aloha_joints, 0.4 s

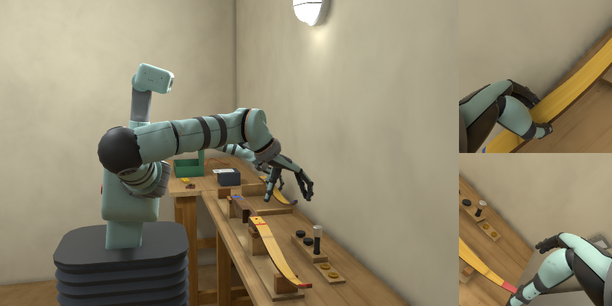R joints 79 124 -58 123 123 -70 45, 393 -413 301, 0 0 -100, 100 0 0, 81, tips 13 -10 103, 18 89 104, 3 90 105. L joints 74 74 -80 72 96 -43 32, 626 433 73, 1 0 -100, -100 -1 -1, 33, tips 13 -15 104, 18 -60 105, 3 -61 106. Torso joints 249. Base. Camera 82 -1309 583, 19 97 -18, 98 -19 -1
[1.285, 1.296, -1.389, 1.262, 1.667, -0.751, 0.565, 0.41, 0.013, -0.015, 0.104, 0.018, -0.060, 0.105, 0.003, -0.061, 0.106, 1.379, 2.167, -1.014, 2.143, 2.140, -1.223, 0.790, 1.00, 0.013, -0.010, 0.103, 0.018, 0.089, 0.104, 0.003, 0.090, 0.105, 0.249, 0.000, 0.000, 0.000]

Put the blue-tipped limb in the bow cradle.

[1.326, 1.492, -1.385, 1.535, 1.445, -0.609, 0.739, 0.22, 0.014, -0.034, 0.100, 0.018, -0.049, 0.102, 0.003, -0.053, 0.104, 1.378, 2.166, -1.016, 2.144, 2.136, -1.219, 0.790, 1.00, 0.013, -0.010, 0.103, 0.018, 0.089, 0.104, 0.003, 0.090, 0.105, 0.250, 0.000, 0.000, 0.000]
